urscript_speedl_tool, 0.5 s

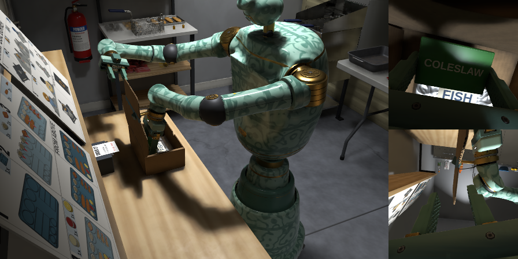R -297 592 1321, 36 26 -90, 84 32 43, 40. L -181 801 1167, -27 96 -11, -39 0 92, 90. Base. Camera 867, 0 53 85, 100 0 0

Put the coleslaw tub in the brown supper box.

speedl(in_tool([0.000, 0.000, 0.000, 0.00, 0.00, 0.00]), a=5) # right
rq_move(161) # right
speedl(in_tool([-0.018, 0.000, 0.071, 0.01, -0.01, 0.00]), a=5) # left
rq_move(54) # left
set_base([0.000, 0.000, 0.000])
